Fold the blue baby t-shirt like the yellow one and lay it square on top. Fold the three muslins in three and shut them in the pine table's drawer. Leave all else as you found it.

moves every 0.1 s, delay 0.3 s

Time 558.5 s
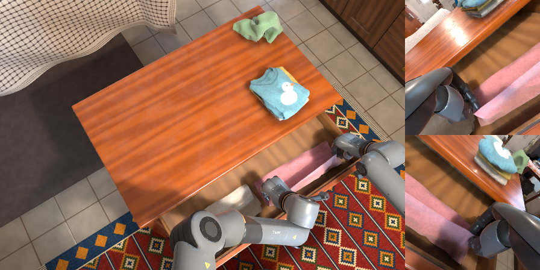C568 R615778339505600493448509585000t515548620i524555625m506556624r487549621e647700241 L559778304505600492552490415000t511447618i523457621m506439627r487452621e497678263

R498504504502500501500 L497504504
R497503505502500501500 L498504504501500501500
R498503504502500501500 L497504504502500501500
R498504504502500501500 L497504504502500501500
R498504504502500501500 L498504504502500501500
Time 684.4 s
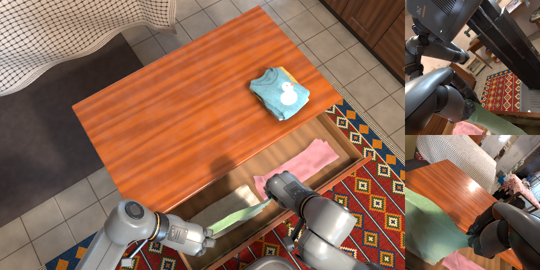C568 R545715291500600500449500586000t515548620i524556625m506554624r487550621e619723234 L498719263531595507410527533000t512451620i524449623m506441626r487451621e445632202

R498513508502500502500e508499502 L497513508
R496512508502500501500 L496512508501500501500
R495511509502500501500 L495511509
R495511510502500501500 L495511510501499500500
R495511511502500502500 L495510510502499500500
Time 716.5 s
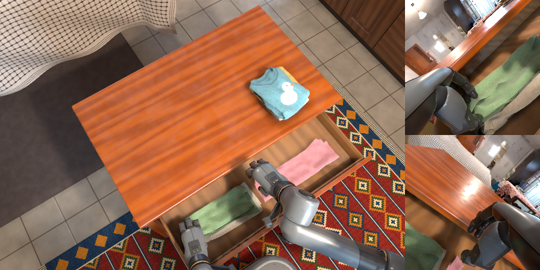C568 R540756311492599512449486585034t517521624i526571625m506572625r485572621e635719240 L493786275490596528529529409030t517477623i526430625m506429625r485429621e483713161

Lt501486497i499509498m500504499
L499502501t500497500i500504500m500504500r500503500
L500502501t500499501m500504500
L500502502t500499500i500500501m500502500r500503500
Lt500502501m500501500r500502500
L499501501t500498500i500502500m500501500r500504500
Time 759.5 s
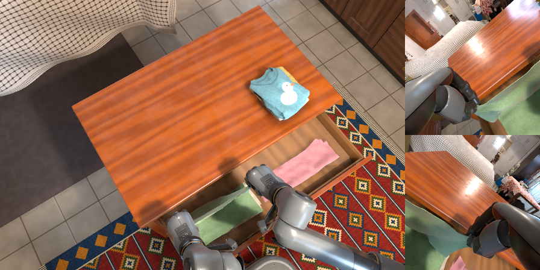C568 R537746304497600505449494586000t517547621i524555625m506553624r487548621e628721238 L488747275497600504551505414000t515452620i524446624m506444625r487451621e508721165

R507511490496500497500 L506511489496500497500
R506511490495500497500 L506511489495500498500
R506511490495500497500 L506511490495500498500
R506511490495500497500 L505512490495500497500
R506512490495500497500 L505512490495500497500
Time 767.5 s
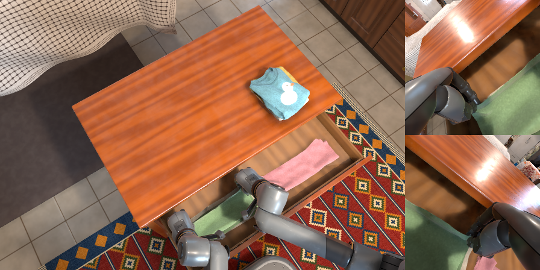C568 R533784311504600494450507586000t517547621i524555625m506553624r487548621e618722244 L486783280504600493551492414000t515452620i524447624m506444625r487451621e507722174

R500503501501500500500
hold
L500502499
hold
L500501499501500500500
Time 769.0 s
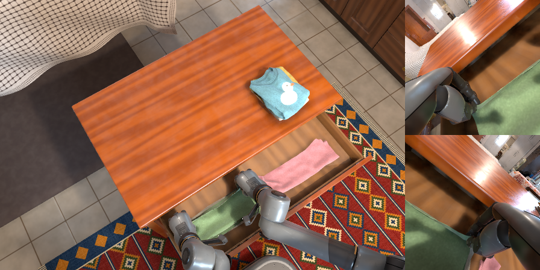C568 R532787312497600505449494586000t517547621i524555625m506553624r487548621e621722243 L485786282497600505551506414000t515452620i524447624m506444625r487452621e507722171

Rt500486503i501507500m500509501r499511500 L499502500501500501500t502515503i501492500m500495499r499492500
R500501500501500501500i500503500m500506501r499508500 L499501500502500502500t503514503m500497499r499493500
R499500500502500501500t500484502i501508500m500509501r499508500 L500500501t502515502i501490500m500493500r499492499
R499500501502500501500t500494500i500503500m500503500 L500500501502500501500t500506501i500495501m500497501r499494500
R499500501502500501500t500494500i501506500m500506500r499507500 L500499502502500501500t499506500i501495500m500494500r499493500
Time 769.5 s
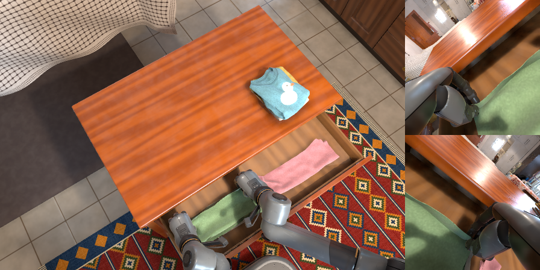C568 R532787313495600508450490586004t517539623i525559625m506559624r487557621e621722242 L484786282495599509551510414004t516462623i524442624m506441624r487443621e509722170

R500498500502500501500t500499500i500502500m500502500r500503500 L500499501i500497500
R500496500501500501500t500497500i500504500m500504500r500504500 L500497501501500501500i500497500r500496500
R500496500501500501500 L500496500t500501500
R500496500 L500495500501500500500m500499500r500499500
R500496500t500498500i500501500m500501500r500502500 L500495500501500500500t500501500i500499500m500499500
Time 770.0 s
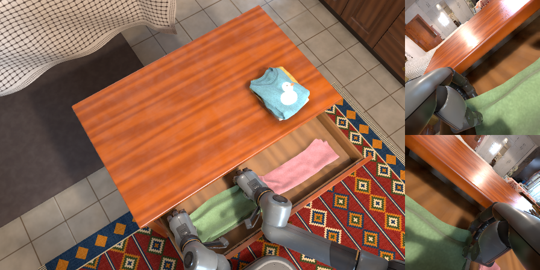C568 R532786313493599512450486585021t517528624i525565625m506565625r486565621e622722240 L484785283493599512551514415023t517473624i525434624m506434624r486433621e510722169

R500495500t500499500r500501500 L500496500
R500495500 L500496500
R501496500 L500496500
R500496500501500500500 L500496500
R500495500 L500496500
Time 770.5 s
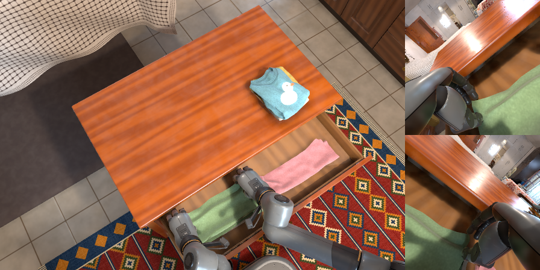C568 R532783313492599513450485585026t517526624i525568625m506568625r486568621e623722240 L484782283493599514551515415026t516474623i525432625m506432624r486432621e510722168

R500495500 L500496500
R500496500 L500496500501500501500
R500496500500500501500t500499500i500501500m500501500r500501500 L500496501t500501500m500499500r500499500
R501496500 L500495501500500500500
R501496500 L500495500
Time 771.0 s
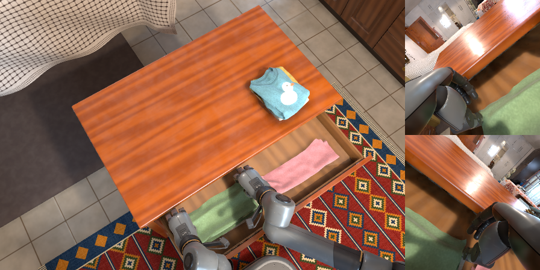C568 R532780313492599514450484585026t517526624i525568625m506568625r486568621e624722240 L484779283492599514551516415026t516475623i525432625m506432624r486432621e510722168

R501496500 L500496500
R501495500 L500496500
R500495500 L500496500
R500496500t500499500m500501500 L500496500i500499500m500499500r500499500
R501496500 L500496499
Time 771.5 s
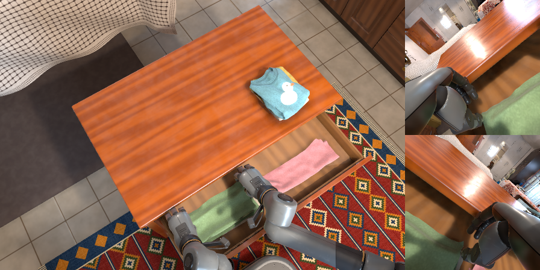C568 R532777313491599513450484585028t517525624i526569625m506569625r485569621e625722239 L484776283492599514550516415027t516475623i525432625m506431624r485431621e509722167

R501496499 L500496499
R501495499 L501496500
R501495500 L501496500
R501496500 L500496499
R500496500 L500496499
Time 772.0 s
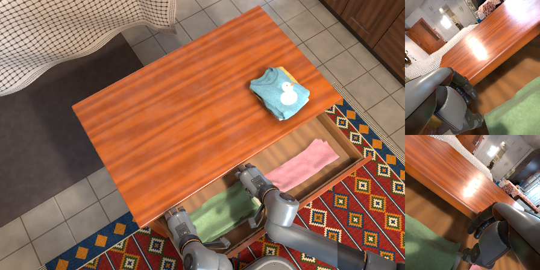C568 R533774313491599513450484585029t517524624i526569625m506570625r485569621e625722239 L484773282492599514550516415028t516475623i526431625m506430624r485430621e509722166

R500495499t500499500i500501500r500501500 L500495500t500501500i500499500
R501495499 L500496499e495499498
R502496499 L500496499
R501496499 L501496500
R501496499 L501496500
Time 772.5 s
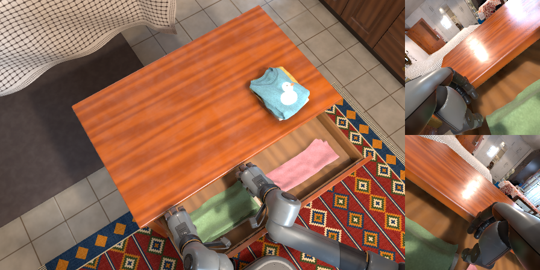C568 R533771313491599514450484585029t517524624i526569625m506570625r485570621e626721239 L484770282492599514550516415029t516476623i526430625m506430624r485430621e509722166

R502496499e504499504 L501496499
R502496499 L500496499
R501496500t500499500i500501500m500501500r500501500 L500496499t500501500i500499500m500499500r500499500
R501496499 L500496499
R501495499 L501496499
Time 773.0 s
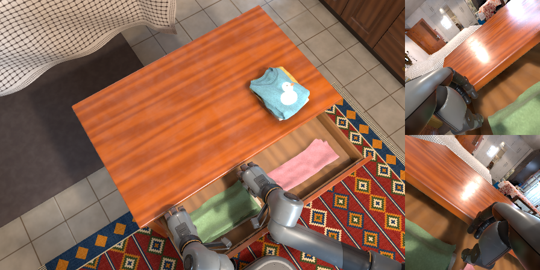C568 R534768312491599514450484585030t516523624i526570625m506570625r485570621e628721239 L485767282492599514550516415029t516476623i526430625m506430624r485430621e508721165

R502496499 L501496499
R502496499499500499500 L501496499
R502496499 L501497499
R501496499 L500497499t501501500m500499500r500499500
R502496499i500501500m500501500 L500496499
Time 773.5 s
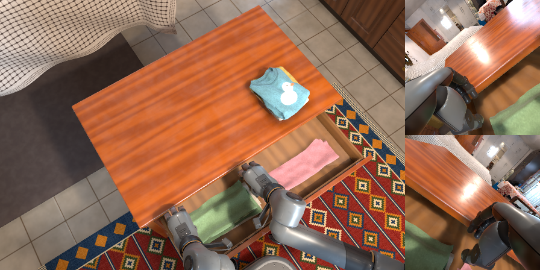C568 R535765312492599513450484585032t516523624i526571625m506571625r485571621e629721239 L485764281492599514550516415031t516477623i526429625m506429624r485429621e508721164

R502496499 L501496499
R502496499 L501496499499500500500
R502496499 L501496499
R502496499 L501496499
R502496498 L501497498
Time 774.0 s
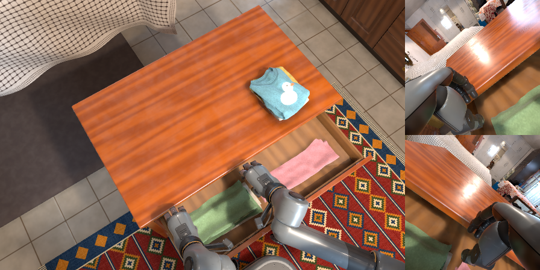C568 R536762311492599513450485585033t516523624i526571625m506572625r485571621e630720239 L485762280492599514550516415032t517478623i526429625m506428625r485428621e508721164

R502496498t500499500r500501500 L500496499t500501500i500499500
R502496499 L501496499
R502496499 L501496499500500499500
R502496499 L501497499
R502496498 L500497499
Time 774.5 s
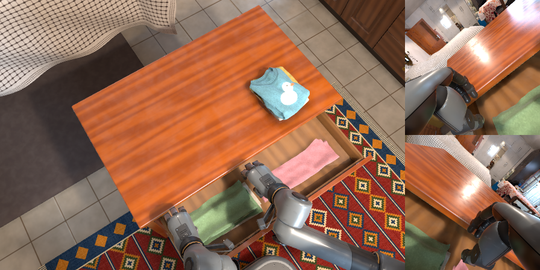C568 R537759310492599513450485585033t516522624i526572625m506572625r485572621e631720238 L486759280492599513550515415033t517478623i526429625m506428625r485428621e508721163

R502496498499500500500 L501496498
R502497499 L501496498
R501499500 L500499499499500500500
L500501500
hold
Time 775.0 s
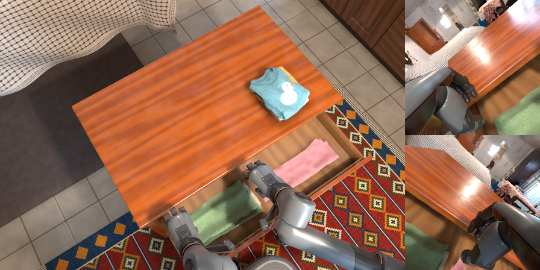C568 R538756309492599512450486585033t516522624i526572625m506572625r485572621e632720238 L486756279493599513550515415033t517478623i526428625m506428625r485428621e508721163

hold
R502500498501500500500 L500499500501500500500m500499500r500499500
R504498495503500501500 L499496499501500501500t500502500i500498500m500498500r500498500
R507497493505500503500 L498493498501500501500
R509497490506500504500t500499500i500501500m500501500r500501500 L498489498502500501500t500503500i500497500m500497500r500497500
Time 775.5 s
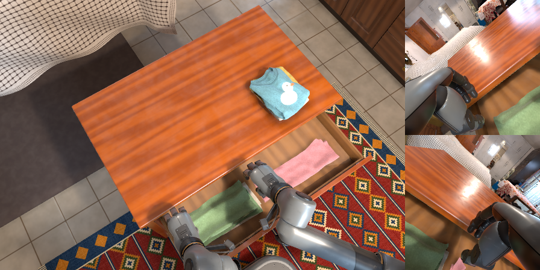C568 R538756309492599512450486585033t516522624i526572625m506572625r485572621e632720238 L486756279493599512550514415033t517478623i526428625m506428625r485428621e508721163

R511496487508500504500 L497486497503499502500
R513495485509499505500m500501500 L496484496503499502500t500502500i500498500m500498500r500497500
R515495484510499506500 L496483495503499502500t500503500i500498500m500498500
R515496484510500506500t501499500i500501500m500501500r500501500 L495483495503499502500i500498500m500498500r500498500
R515497483510500506500e514483465 L495483494503500502500t500503500i500497500m500497500r500497500
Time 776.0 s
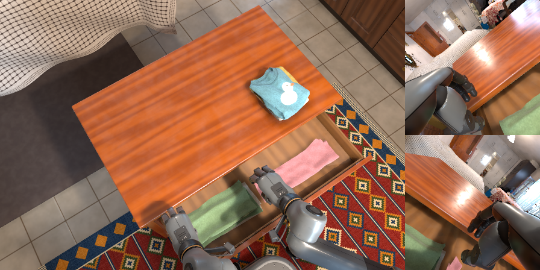C568 R543753305486596523451473583035t516521624i526572625m506572625r485573621e638717230 L485750278490598516551519416040t517481623i526425625m506425625r485425621e508720161

R515498484511500507500t500499500e510481462 L494484493503500502500
R515499484511500507500t500499500e505480460 L494485493503499502500t500503500i500497500m500497500r500497500
R515501483510500506500i500501500m500501500e508481470 L494485494503499502500
R515504483510499506500e523482495 L494486493503500503500t500504500i500496500m500496500r500497500
R515505484510499506500t500499500r500501500e536483520 L493487493504500503500t500502500i500498500m500498500
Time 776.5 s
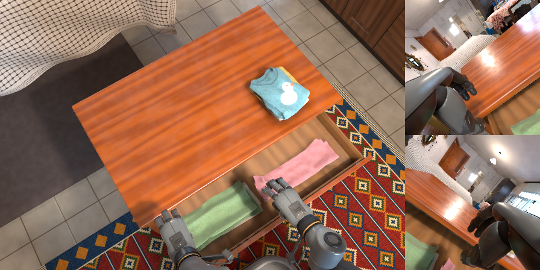C568 R551750296475587542456452575037t517520624i526573625m506574625r485574621e646709211 L482740275487597522551526418047t517485623i526422625m506421625r485421621e508719157

R515504486510499507500e536485530 L493487493504499503500t500504500i500496500m500496500r500496500
R515504486510499507500t500498500i500501500m500501500r500501500e528487529 L494487492504499503500t500502500i500498500m500498500r500498500
R514505486511499507500t500499500r500501500e520489523 L492488490504499503500t500504500i500496500m500496500r500496500
R514506485511499507500t500499500i500501500m500501500r500501500e514492517 L491489489505498503500t500502500i500498500m500498500r500498500
R514507485510499506500t500499500e509495513 L491489489505498503500t500504500i500496500m500496500r500496500
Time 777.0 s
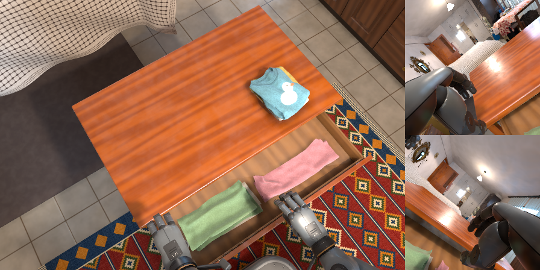C568 R559750288466575557462433564039t517519624i526574625m506574625r485575621e659699211 L478732271482594529550534420056t517489623i527417625m506417625r484417621e508717152

R514509486510499506500i500501500m500501500r500501500e505497510 L492489489505499503500i500498500m500498500r500498500
R514510486510499507500t500499500e502499507 L491490488505499503500t500504500i500496500m500496500r500496500
R514511486510499506500t500498500i500501500m500501500r500502500e500502505 L490491487504499503500i500498500m500498500r500498500
R514512487510499506500t500499500r500501500e497505503 L490490487504499503500t500504500i500496500m500496500r500496500
R514512487510499506500t500499500i500501500m500501500r500501500e495506503 L490491487505498503500i500498500m500498500r500498500
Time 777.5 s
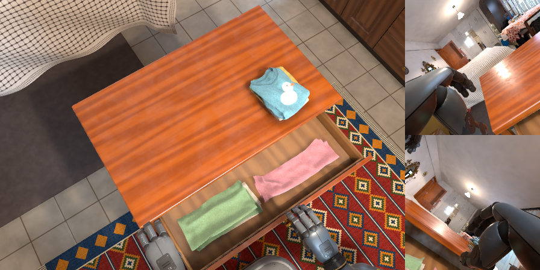C568 R566753280457557570470418548042t517518624i526576625m506576625r485576621e666696220 L473724265476590537550544425064t517494623i527413625m506412625r484413621e510714144

R513513487509499506500t500499500e494508507 L489492486505498504500t500504500i500496500m500496500r500496500
R512514488509499506500i500501500m500501500r500501500e493510511 L490493486504499504500i500498500m500498500
R511513490508500505500e492510510 L491495488503499502500t500503500i500497500m500497500r500497500
R508510492506500504500e493508507 L492496490503499502500m500498500
R505508494504500503500e495506506 L494498493
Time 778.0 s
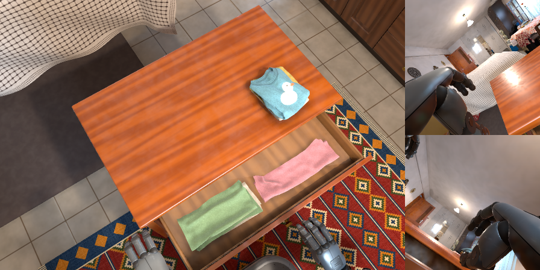C568 R574758273450537578480407531044t517516624i526577625m506577625r485577621e663699223 L467719258469585543549553431074t516499624i528408625m506407625r483408621e514710136

R504506496503500502500e497504506 L496499495502499501500
hold
L500501500500500500500
hold
hold
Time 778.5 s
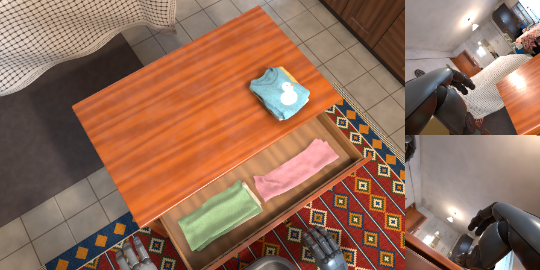C568 R577761269447526581486403521045t517516624i526577625m506578625r485578621e659704228 L463716254466582547548558434079t516501623i528406625m506405625r483406621e517707132

R500502500
R500506500e501503500 L500505500e496503499
R500512500e502510500 L500513500e496510498
R500519500e502517500 L500520500e498517499
R500525500e500521501 L500525500e501520500
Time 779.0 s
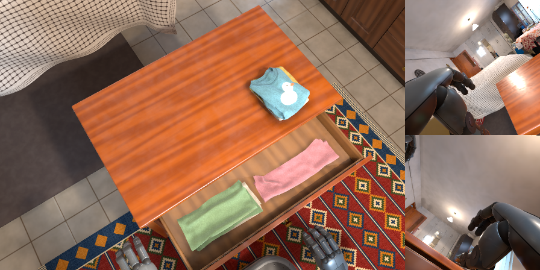C568 R577762269447526581486403522045t517516624i526577625m506578625r485578621e659704228 L464716254466582547548558434079t516501623i528406625m506405625r483406621e517707132

R500527500e498522501 L500526500e502520500
R500524500e500520500 L500523500e500520500
R500521500e502519500 L500522499e499520500
R500521500e502519500 L500522499e498520499
R500521500e502518500 L500521500e498520500
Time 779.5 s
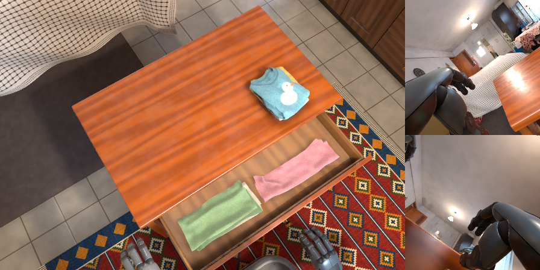C568 R577773269447526581486403522045t517516624i526577625m506578625r485578621e658714228 L464728254466582547548558434079t516501623i528406625m506405625r483406621e518716132

R500521500e502518500 L500521500e498520500
R500520500e503518499 L500520500e497520500
R500515500e506515499 L500515500e494520499
R500507500 L500507500e494512499
hold
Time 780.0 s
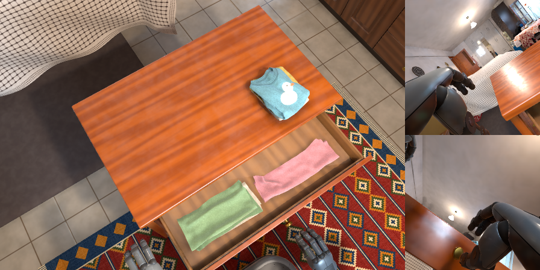C568 R577784269447526581486403522045t517516624i526577625m506578625r485578621e658725228 L464739254466582547548558434079t516501623i528406625m506405625r483406621e518727132

hold
hold
R500502500
hold
R499502501
R498503502
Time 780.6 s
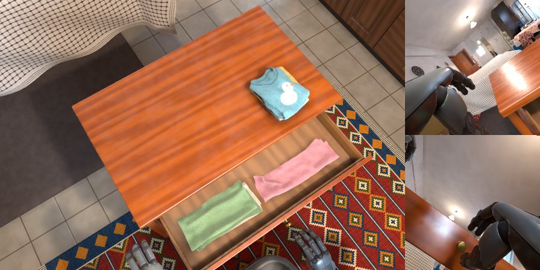C568 R577787269447526581486403522045t517516624i526577625m506578625r485578621e659730228 L464742254466582547548558434079t516501623i528406625m506405625r483406621e517732131

R498504504
R497505506t500501500i500499500m500499500r500499500
R495506508
R493506510r500498500
R493504511t500501500i500499500m500499500r500499500
R494504511t500501500r500499500
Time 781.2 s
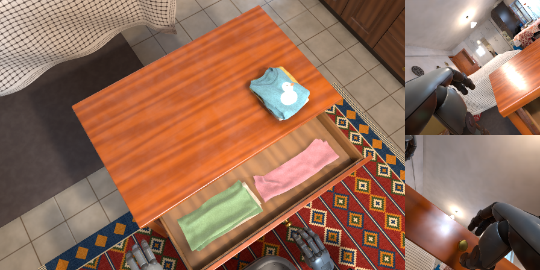C568 R576788271447526581486403522045t517516624i526577625m506578625r485578621e658731229 L464742254466582547548557434079t516501623i528406625m506405625r483406621e517732131

R493503511
R493502511t500501500i500499500m500499500r500499500
R494502510
R495502508
R497502505
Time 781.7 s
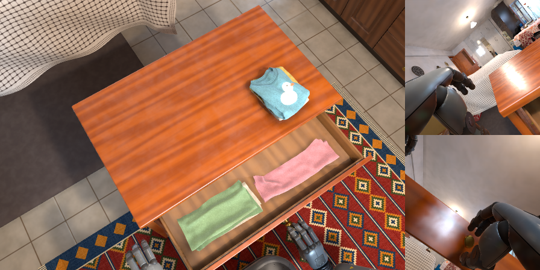C568 R573790277447526581486403522042t517517624i526576625m506576625r485576621e656733232 L464742254466582547548558434079t516501623i528406625m506405625r483406621e517732131

R498501503
R498501502
hold
Rt500502500i500497500m500497500r500497500
Ri500498500m500499500r500496500
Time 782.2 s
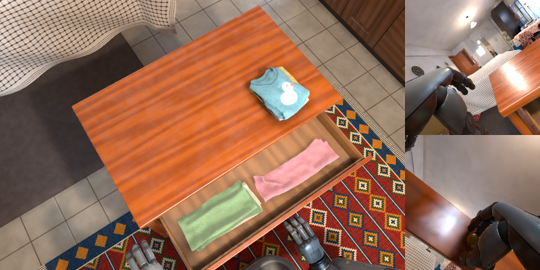C568 R570790280447526581486403522041t517518624i526575625m506575625r485575621e654734234 L464742254466582547548557434079t516501623i528406625m506405625r483406621e517732131

Rt501508499i500495499m500497499
Rt501515497i499491498m500495498
Rt501516496i499490498m500494498r500496500
Rt501513497i499492499m500495499
Rt499491502i500504501m500499501
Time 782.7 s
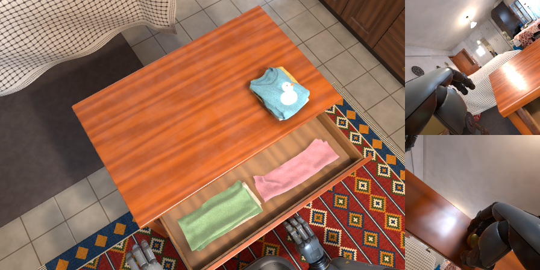C568 R570790280447526581486403522035t517521623i526572625m506573625r485572621e654734234 L464742254466582547548558434079t516501623i528406625m506405625r483406621e517732131

Rt499496502i500502501m500502501r500496500
Rt500505499i500497499m500499500
Rt501514497i499492498m500497499r500501500
Rt500498501i500501501m500499501r500499500
Rt500494502i500504501m500502501r500498500
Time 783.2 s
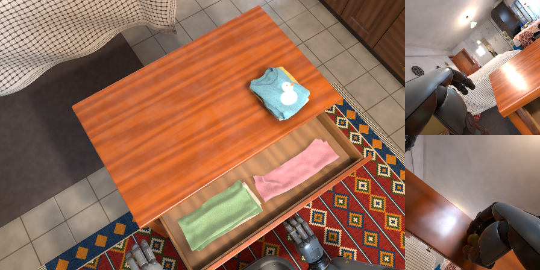C568 R570790281447526581486403522023t517528623i525567624m506569624r486567621e654735234 L464742254466582547548558434079t516501623i528406625m506405625r483406621e517732131

Rt500501500i500499500m500499500r500496500
Rt501512497i499493498m500496499r500499500
Rt502518494i499490497m500494498
Rt500497501i500502501m500501500
Rt500503500i500499500m500499500r500498500
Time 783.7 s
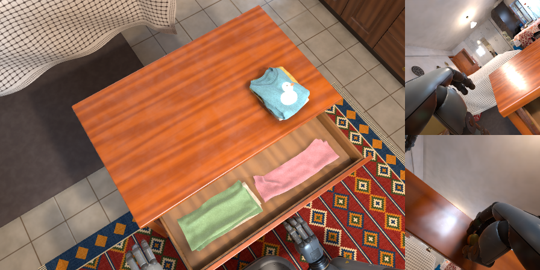C568 R570790281447526581486403522022t517530623i525566624m506569625r486564621e654734234 L464742254466582547548558434079t516501623i528406625m506405625r483406621e517732131

Rt501510497i500495498m500497499
Rt501515495i499492498m500495499
Rt501515495m500495498
Rt501515495i499492498m500494498r500498500
Ri499492497
hold
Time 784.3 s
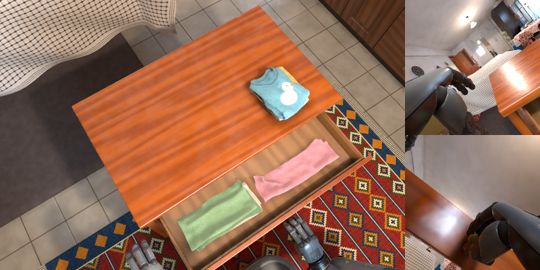C568 R570790281447526581485403522014t517534622i525563624m506567624r486562621e654735234 L464742254466582547548557434079t516501623i528406625m506405625r483406621e517732131

Rt502515495
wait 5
R500500501
R499500502
R498500504
R497501507
R495500509
R494500511
R494500512
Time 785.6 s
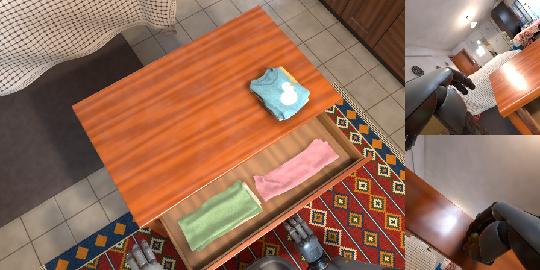C568 R570790281447526581485404522012t517534622i525560623m506565624r486560621e654735234 L464742254466582547548558434079t516501623i528406625m506405625r483406621e517732132

R494500512
R493500513
R493500513
R493500513
R494500513
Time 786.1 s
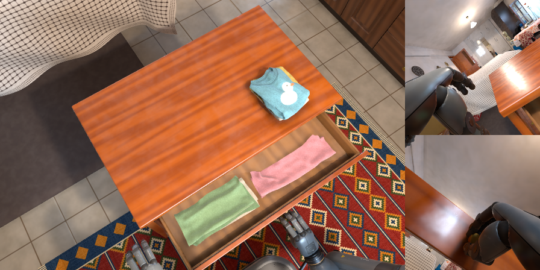C568 R567790286447526581485403522011t518534623i525558622m506565623r486560621e652736236 L464742254466582547548558434079t516501623i528406625m506405625r483406621e517732131

R494500513
R494500513
R493500514
R493500514
R494500513
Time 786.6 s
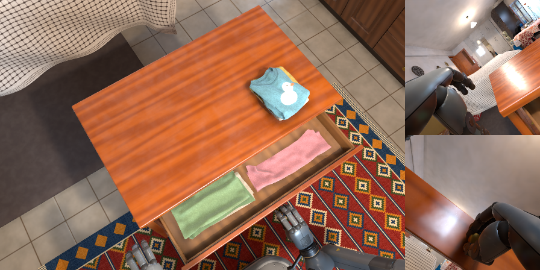C568 R563790291447526581485403522011t518534623i525558622m506565623r486560621e650737239 L463742254466582547548558434079t516501623i528406625m506405625r483406621e517732131

R494500513
R494499513
R494499513
R494500514
R494500514
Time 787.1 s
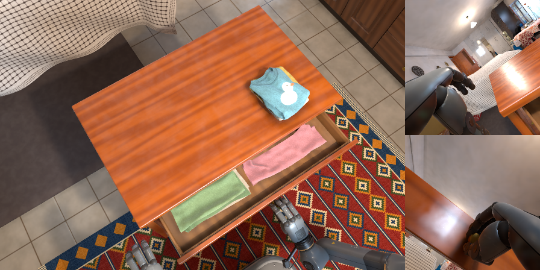C568 R559790297447526581485403521011t518534623i525558622m506564623r486560621e648739242 L463742254466582547548558434079t516501623i528406625m506405625r483406621e517732131

R494499514
R494499513
R495499513
R496499511
R497499510
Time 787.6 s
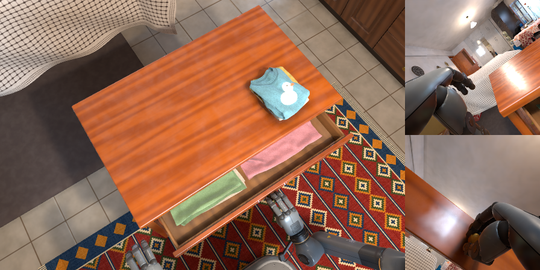C568 R556790302447526581485403521010t518534623i524557622m506564623r486560621e645740245 L463742254466582547548558434079t516501623i528406625m506405625r483406621e517732131

R498500508
R499500507
hold
hold
hold
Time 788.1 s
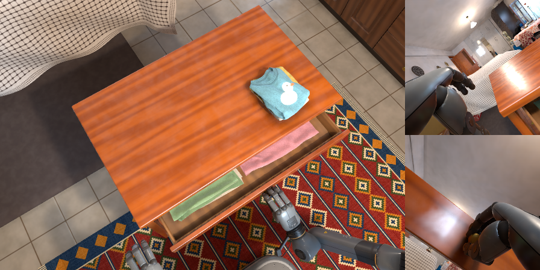C568 R554790306447526581485403521011t518534623i525558622m506564623r486560621e643740248 L463742254466582547548557434079t516501623i528406625m506405625r483406621e517732131

R500499504
R500499505
R499500507
R498500508
R496499510
R495499511
R495500512
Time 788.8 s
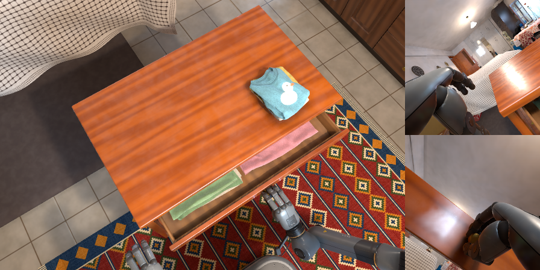C568 R553790307447526581485403521011t518534623i525558622m506564623r486560621e642741248 L463742254466582547548557434079t516501623i528406625m506405625r483406621e517732131

R495500513
R494499514
R494499514
R494500514
R494500514
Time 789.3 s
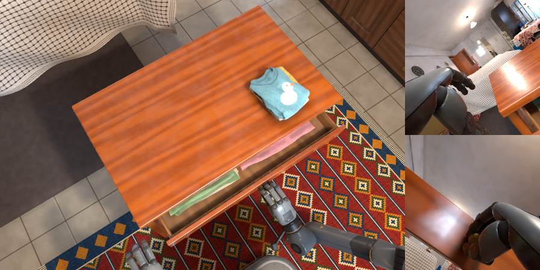C568 R550790311447526581485403521011t518534623i525558622m506564623r486560621e640741251 L463742254466582547548558434079t516501623i528406625m506405625r483406621e517732131

R494499513
R494499513
R494500514
R494500514
R494499513
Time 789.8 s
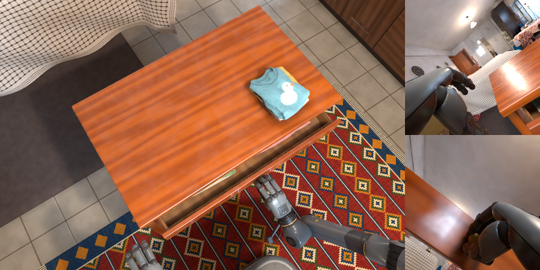C568 R547790316447526581485403521011t518534623i525558622m506563623r486560621e636742254 L463742254466582547548557434079t516501623i528406625m506405625r483406621e517732131

R494499513
R494499513
R495499513500499500500
R496499511
R496500509
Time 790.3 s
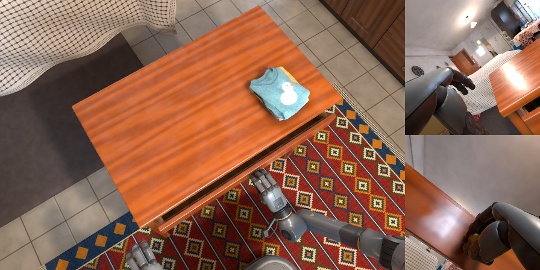C568 R543790322447526581485403521011t518534623i525558622m506564623r486560621e632743257 L463742254466582547548557434079t516501623i528406625m506405625r483406621e517732131

R497500508
R497499508
hold
R499500505
hold
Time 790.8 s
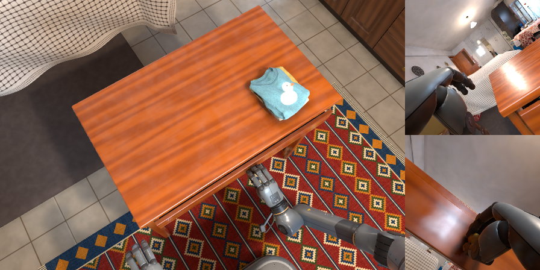C568 R541790326446526580485403521011t518534623i525558622m506563623r486560621e629743260 L464742254466582547548557434079t516501623i528406625m506405625r483406621e517732131

hold
hold
R500499504
R499499505
R498499506
R498500506
